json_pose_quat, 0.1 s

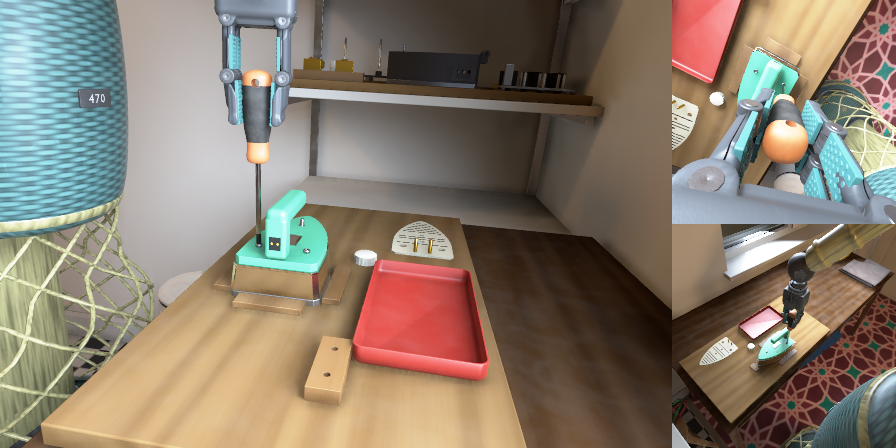R 543 -112 238, 0 0 -100, -94 -34 0, 31. Camera 798 -593 280, -29 90 -31, 94 32 5
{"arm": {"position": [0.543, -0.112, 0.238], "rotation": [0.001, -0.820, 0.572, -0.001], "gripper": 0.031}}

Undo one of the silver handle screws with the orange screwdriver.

{"arm": {"position": [0.542, -0.113, 0.235], "rotation": [0.002, -0.939, 0.344, 0.005], "gripper": 0.026}}
